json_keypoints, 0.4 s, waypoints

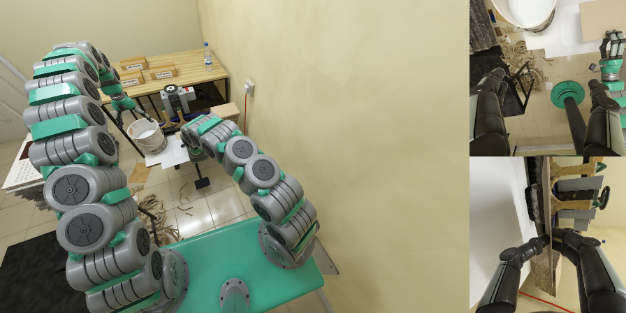R 831 49 668, 94 8 -33, 33 3 95, 0, tips 0 -4 143, 12 10 144, -12 10 144. L 762 292 916, 0 0 -100, -8 -100 0, 126, tips 0 75 145, 12 -74 147, -12 -74 147. Camera 19 -21 1481, 55 -17 -82, -29 -96 0
{"right": {"points": [717.7, 39.0, 707.2, 827.4, 48.9, 658.5, 833.9, 49.4, 677.4], "thumb": [0.0, -4.0, 143.2], "index": [11.5, 9.7, 144.3], "middle": [-11.5, 9.6, 144.4]}, "left": {"points": [762.3, 291.8, 1035.9, 756.6, 219.1, 915.8, 768.2, 364.7, 915.9], "thumb": [0.0, 75.1, 145.4], "index": [11.5, -74.1, 146.5], "middle": [-11.5, -74.1, 146.5]}}

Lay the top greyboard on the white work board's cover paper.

{"right": {"points": [717.3, 76.9, 649.1, 827.1, 86.8, 600.5, 833.6, 87.4, 619.4], "thumb": [0.0, 12.7, 133.8], "index": [11.5, -6.1, 136.4], "middle": [-11.5, -6.3, 136.4]}, "left": {"points": [762.4, 291.8, 1035.9, 756.6, 219.0, 915.9, 768.3, 364.6, 916.0]}}
